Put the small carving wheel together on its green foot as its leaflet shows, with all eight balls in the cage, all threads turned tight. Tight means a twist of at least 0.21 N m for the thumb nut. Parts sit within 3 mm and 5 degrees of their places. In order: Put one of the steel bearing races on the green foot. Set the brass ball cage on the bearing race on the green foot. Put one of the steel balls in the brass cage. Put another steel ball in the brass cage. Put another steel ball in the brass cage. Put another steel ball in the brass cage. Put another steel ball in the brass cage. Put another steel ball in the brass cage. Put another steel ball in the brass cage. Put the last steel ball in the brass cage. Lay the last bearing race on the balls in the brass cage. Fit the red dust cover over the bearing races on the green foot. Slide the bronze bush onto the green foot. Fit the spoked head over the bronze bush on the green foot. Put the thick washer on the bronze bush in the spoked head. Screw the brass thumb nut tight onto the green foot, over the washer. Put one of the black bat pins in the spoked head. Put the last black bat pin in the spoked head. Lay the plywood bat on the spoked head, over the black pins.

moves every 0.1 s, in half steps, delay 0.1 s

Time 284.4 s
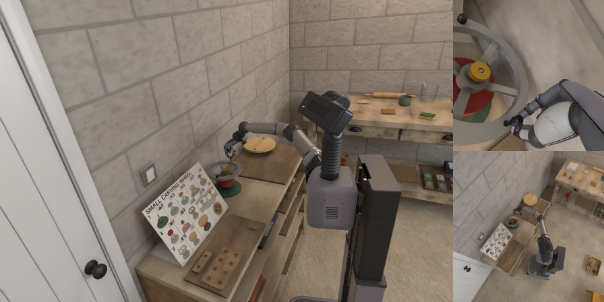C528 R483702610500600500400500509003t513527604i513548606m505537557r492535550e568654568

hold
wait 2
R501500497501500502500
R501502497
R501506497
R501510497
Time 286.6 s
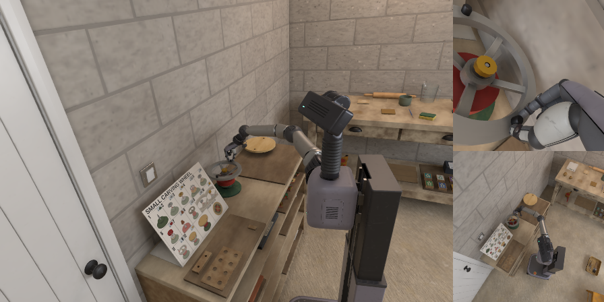C528 R483707610499600500400499508006t513525605i513550606m505537557r492535550e568655569

R490418478t500496500i500508499m500499503r500499503
R487392471t500499500r500499504
R482376466m500500504
R482374464i500501500m500500502r500500502
R485388467m500500502
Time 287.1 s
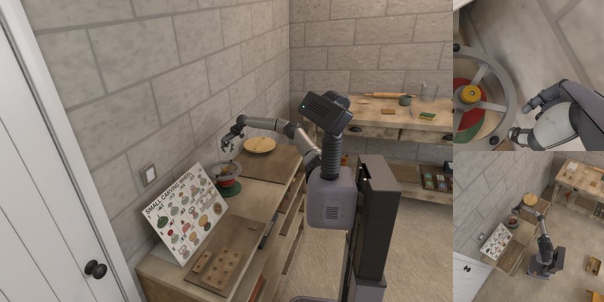C528 R480687605499600500400499508013t513521605i513558605m505536561r492534554e568650568

R488410473r500500501
R492446482
R496474491
hold
hold
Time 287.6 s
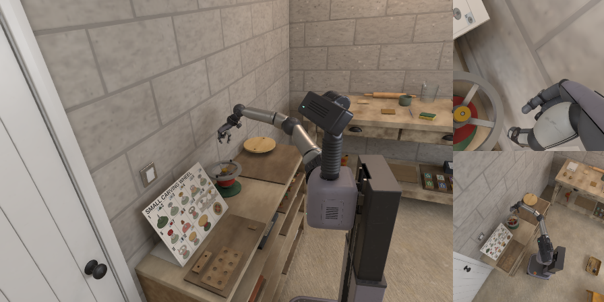C528 R478672601499600500400499508013t513521605i513558605m505536562r492534555e565643565

hold
Rt500499500i500501500m500500501
Rt500492501i500509502m499499509r500499504
Rt500481502i500518502m498510528r499502523
Rt500474499i503525499m498536539r498524543
Rt500477497i503520497m498547532r497548541
Ri504512497m500538514r499548522
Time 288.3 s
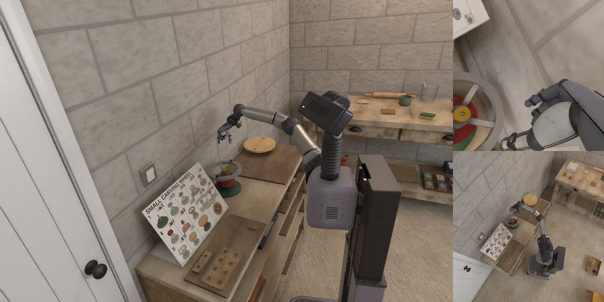C528 R478672601499600500400499508045t513504606i513577607m504546591r491536581e565643565

Rm501521501r500534503
Rm500511499r500516498
hold
Rt500499500
Rm500501500r500501500
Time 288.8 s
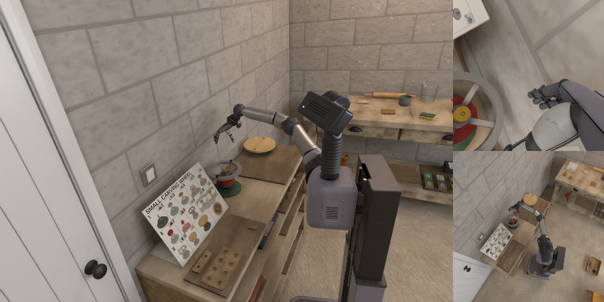C528 R478672601499600500400499508080t513489603i517588605m503589605r489590602e565643565

hold
R504504498505496498500
R510512502517486494500
R518524510532472488500
R525536515548458480500e515514509
R529544520562444472500
